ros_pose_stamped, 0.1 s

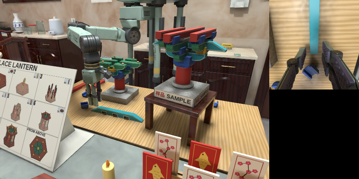R 697 300 61, 0 -1 -100, 92 40 -1, 33. Base. Camera 1069 962 421, -62 -68 -39, -73 68 -2
pose: {position: {x: 0.6973, y: 0.2998, z: 0.0608}, orientation: {x: -0.549, y: -0.836, z: 0.004, w: 0.000}}
gripper: {position: 0.0331}
base: {forward: 0.0000, left: 0.0000, turn_left: 0.000}

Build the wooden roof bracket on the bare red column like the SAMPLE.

pose: {position: {x: 0.6973, y: 0.2998, z: 0.0538}, orientation: {x: -0.549, y: -0.836, z: 0.004, w: 0.000}}
